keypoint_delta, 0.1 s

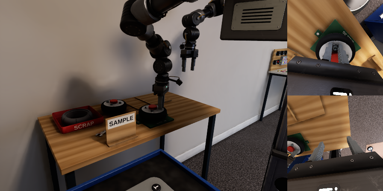R 280 188 1142, 0 100 0, 80 0 60, 70. L 93 340 886, 0 100 0, -38 0 -92, 19. Base. Camera 1255, 0 30 95, 100 -1 0

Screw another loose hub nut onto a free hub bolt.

R500500500 L499501501522500488478500511 B500500500
